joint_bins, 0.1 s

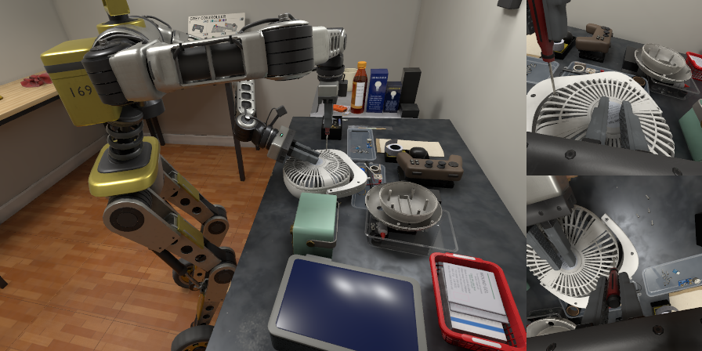R joints 95 22 -102 77 -84 81 -95, 515 -94 913, 1 0 -100, 50 87 1, 14. L joints 68 1 -113 94 -8 -67 -77, 450 -153 843, 80 -46 -38, -49 -87 0, 16. Torso joints 392. Base. Camera 184 -796 1271, 15 81 -57, 97 -24 -8

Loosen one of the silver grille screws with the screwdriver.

133 128 122 129 133 125 173 1 129 128 129 129 129 127 127 36 126 128 128 128
